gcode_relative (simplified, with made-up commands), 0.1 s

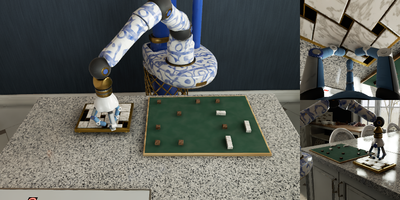R 398 -459 26, 1 0 -100, 39 92 0, 28, tips 0 -22 133, 19 11 133, -19 10 133. Base. Camera 1227 -547 694, -79 25 -56, 33 94 -5

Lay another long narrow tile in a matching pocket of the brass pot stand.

G91 G1 X0.0 Y-0.1 Z4.7 A0.0 B0.0 C0.0 S28.1
